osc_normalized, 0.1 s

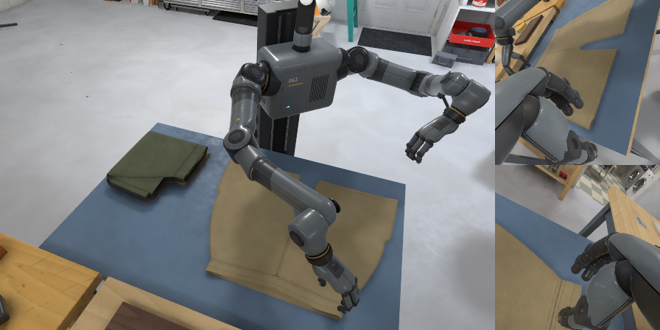R 779 -254 867, 0 0 -100, 87 49 0, 50, tips 16 13 124, 27 80 125, 6 80 125, -16 80 121. L 507 220 971, -1 0 -100, -9 100 0, 50, tips 17 -13 124, 27 -79 125, 6 -80 125, -16 -80 121. Base. Camera 1059 -613 1701, -67 27 -70, 37 93 0

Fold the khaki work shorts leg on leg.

[0.001, 0.001, -0.010, 0.000, 0.000, 0.013, -0.05, 0.000, 0.000, 0.000, 0.000, 0.000, 0.000, 0.000, 0.000, 0.000, 0.000, 0.000, 0.000, 0.023, -0.056, -0.059, 0.003, 0.004, -0.097, -0.04, 0.000, 0.000, 0.000, 0.000, 0.000, 0.000, 0.000, 0.000, 0.000, 0.000, 0.000, 0.000, 0.000, 0.000, 0.000]
